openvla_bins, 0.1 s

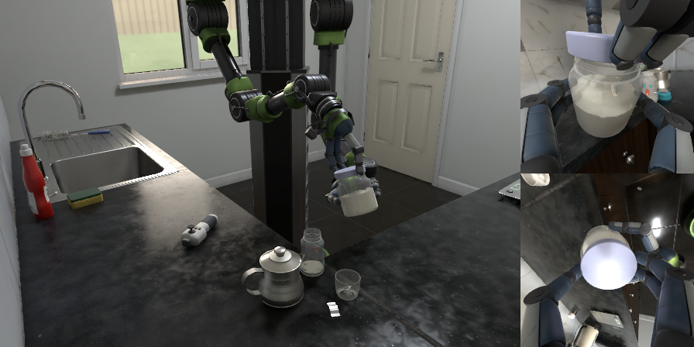R 223 -10 953, 29 95 10, -33 1 94, 68, tips 0 -41 145, 12 44 147, -12 43 146. L 239 57 960, -6 19 -98, -95 28 11, 76, tips 0 44 145, 12 -50 147, -12 -49 147. Camera 516, -4 -93 -36

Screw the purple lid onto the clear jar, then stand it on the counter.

128 129 127 122 131 129 106 128 128 128 128 128 128 128 128 128 128 128 128 128 128 128 124 128 128 128 128 128 128 128 128 128
